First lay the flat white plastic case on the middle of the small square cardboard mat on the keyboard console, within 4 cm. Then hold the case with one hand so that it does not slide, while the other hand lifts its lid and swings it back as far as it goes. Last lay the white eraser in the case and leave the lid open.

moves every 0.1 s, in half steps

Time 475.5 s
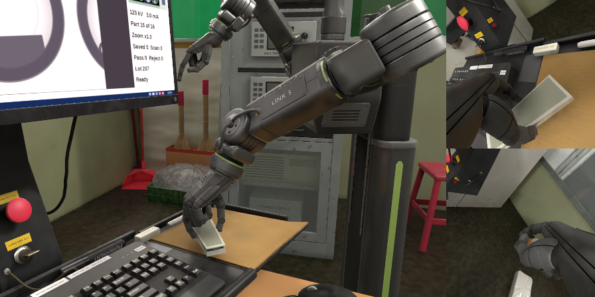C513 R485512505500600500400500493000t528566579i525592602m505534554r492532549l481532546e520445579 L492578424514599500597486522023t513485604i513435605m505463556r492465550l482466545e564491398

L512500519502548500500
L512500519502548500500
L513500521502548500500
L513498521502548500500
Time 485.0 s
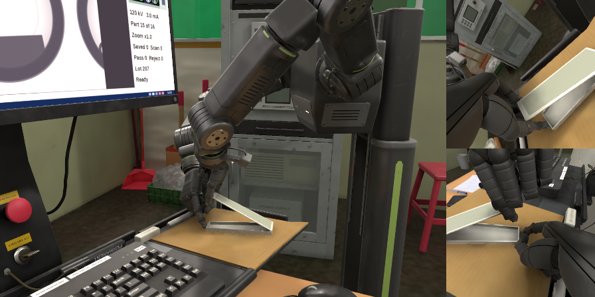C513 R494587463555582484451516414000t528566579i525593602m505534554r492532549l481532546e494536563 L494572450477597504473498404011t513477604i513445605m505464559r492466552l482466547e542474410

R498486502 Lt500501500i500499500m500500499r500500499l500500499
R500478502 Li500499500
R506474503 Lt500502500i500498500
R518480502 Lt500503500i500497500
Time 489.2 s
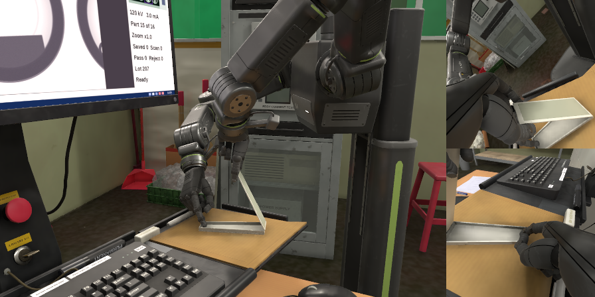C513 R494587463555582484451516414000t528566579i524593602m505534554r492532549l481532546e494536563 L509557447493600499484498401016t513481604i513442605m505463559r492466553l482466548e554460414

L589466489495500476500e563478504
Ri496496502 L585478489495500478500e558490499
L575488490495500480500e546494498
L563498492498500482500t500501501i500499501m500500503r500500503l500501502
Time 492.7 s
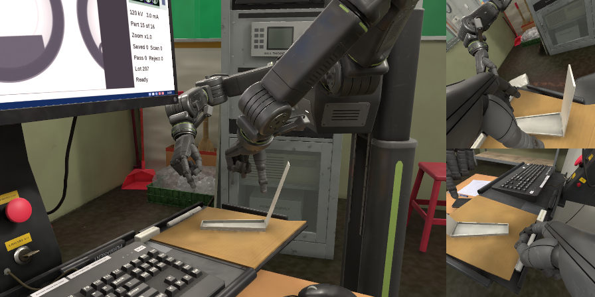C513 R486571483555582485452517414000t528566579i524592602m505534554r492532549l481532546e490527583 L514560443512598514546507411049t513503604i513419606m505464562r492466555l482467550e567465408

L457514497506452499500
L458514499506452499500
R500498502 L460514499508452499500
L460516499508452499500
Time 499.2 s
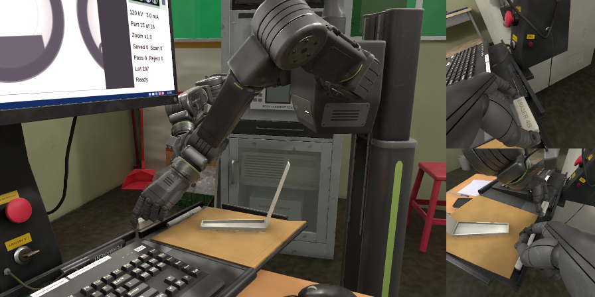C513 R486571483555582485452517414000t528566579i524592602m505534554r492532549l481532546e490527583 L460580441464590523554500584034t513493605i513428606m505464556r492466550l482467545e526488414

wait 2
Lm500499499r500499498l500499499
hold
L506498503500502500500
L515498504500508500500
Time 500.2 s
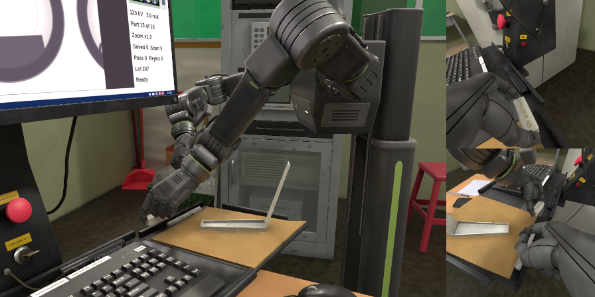C513 R486571483556582485452517414000t528566579i524592602m505534554r492532549l481532546e490527583 L467579442469590530568499573035t513493605i513428606m505463553r491465547l482465543e533487409

L565492516502548498500
L565492516502548498500e573498468
L563490516502548500500e571496473
L563492516502548500500e566492479
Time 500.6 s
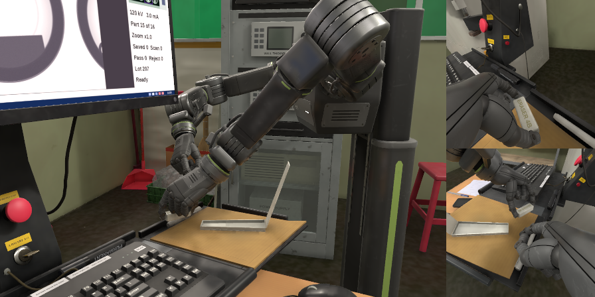C513 R486571483556582485452517414000t528566579i524592602m505534554r492532549l481532546e490527583 L477578445479590538585498552035t513493605i513428606m505463553r491465547l482465543e546487403

L565492518502550500500
L565492518502550498500
L565494518504550498500
L565496516502548498500
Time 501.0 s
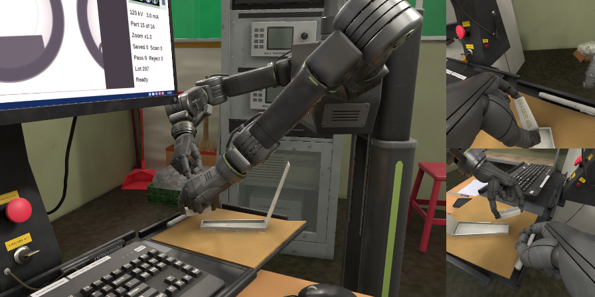C513 R486571483556582485452517414000t528566579i524592602m505534554r492532549l481532546e490527583 L488577447490590543596497527035t513493605i513428606m505463553r491465547l482465543e556486401

L565500516502548498500
L565502516502548498500
L558508515502544498500
L550512512502536498500
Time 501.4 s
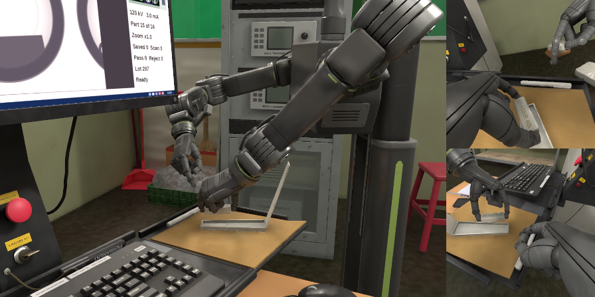C513 R486571483556582485452517414000t528566579i524592602m505534554r492532549l481532546e490527583 L498578450503589545600497501035t513493605i513428606m505463553r491465547l482465543e562485400

L537520507502526498500
L525528505500518500500
L514532502500510500500
L508532501
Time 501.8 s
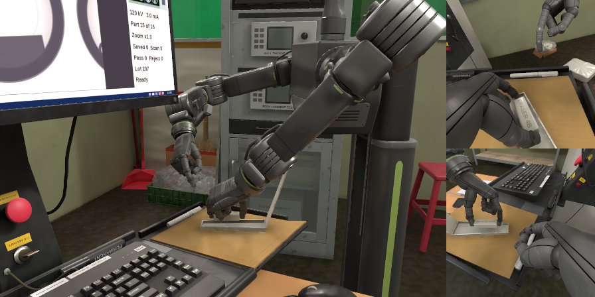C513 R486571483555582485452517414000t528566579i524592602m505534554r492532549l481532546e490527583 L502582450507589545600496491035t513493605i513428606m505463553r491465547l482465543e564488398

L504526501
hold
hold
hold
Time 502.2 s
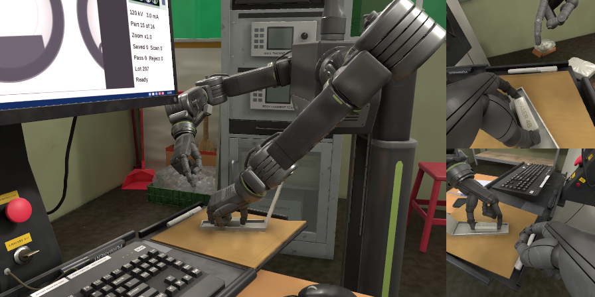C513 R486571483555582485452517414000t528566579i524592602m505534554r492532549l481532546e490527583 L502585450508589545599496491035t513493605i513428606m505463553r491465547l482465543e563491398

L502498500
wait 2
Lt500494500i500507500r500499500
Lt500498500i500502500r500499500
Lt500501500i500499500r500501500
Lt500501500i500499500r500501500
Lt500502500i500498500
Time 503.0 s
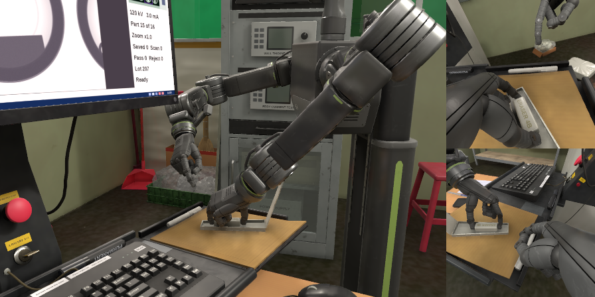C513 R486571483555582485452517414000t528566579i524592602m505534554r492532549l481532546e490527583 L502585450508589545600496491037t513494605i513426606m505463553r491465547l482465543e563491398

Lt500502500i500498500
L502500502t500505500i500495500m500500501r500500501l500501501
Lt500505500i500496500m500501505r500501503
Lt500504500m500501506r500501506l500501503
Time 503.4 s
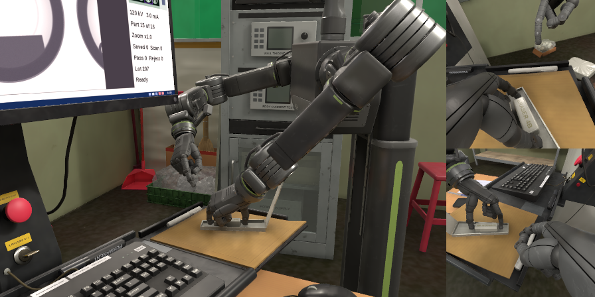C513 R486571483555582485452517414000t528566579i524592602m505534554r492532549l481532546e490527583 L502585450508589545600496491044t512499605i513421606m505463555r491465548l481465543e563492398

Lm500501506l501502504
Lt500501500m500500504l501501505
Lm500500503r500500502
L500494502r500500502
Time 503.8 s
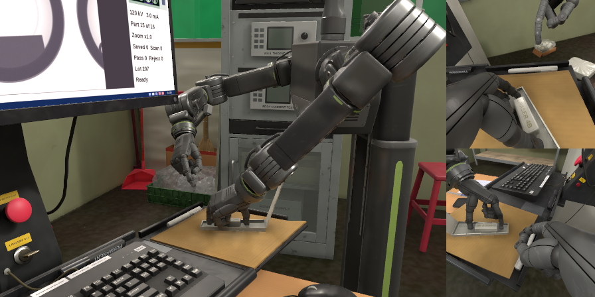C513 R486571483555582485452517414000t528566579i524592602m505534554r492532549l481532546e490527583 L502585450508589545600496491046t512501605i513421606m505464561r492466553l482467548e563492398

L500482502l500500501
L500468502r500500501
L496448502r500500501
L493434505l500500501
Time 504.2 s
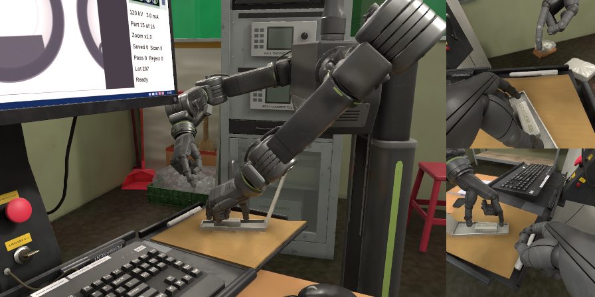C513 R486571483556582485452517414000t528566579i524592602m505534554r492532549l481532546e490527583 L502581450508589545600496491046t512501605i513421606m505464562r492466555l482467549e564488399

L483422506
L474420505
L474430505
L478448505
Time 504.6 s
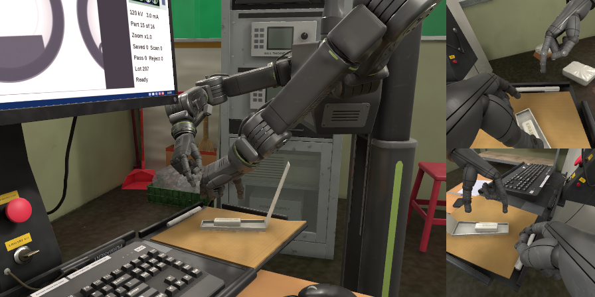C513 R486571483556582485452517414000t528566579i524592602m505534554r492532549l481532546e490527583 L498569451508589544600496491046t512501605i513421606m505464562r492466555l482467550e563476403

L488468504
L494484503
hold
hold
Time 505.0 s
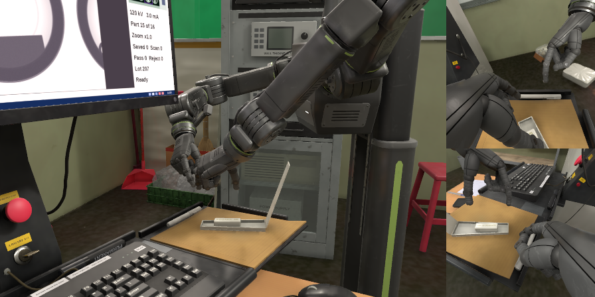C513 R486571483555582485452517414000t528566579i524592602m505534554r492532549l481532546e490527583 L497565451508589545600496491046t512501605i513421606m505464562r492466555l482467550e562473405

L502498502
hold
hold
hold
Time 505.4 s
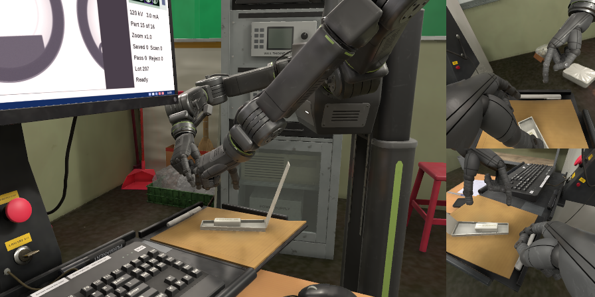C513 R486571483555582485452517414000t528566579i524592602m505534554r492532549l481532546e490527583 L497565451508589545600496491046t512501605i513421606m505464562r492466555l482467550e562473405

hold
hold
hold
hold
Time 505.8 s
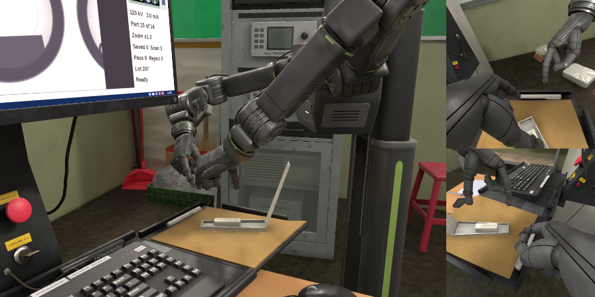C513 R486571483555582485452517414000t528566579i524592602m505534554r492532549l481532546e490527583 L497565451508589545600496491046t512501605i513421606m505464562r492466555l482467550e563473405

done
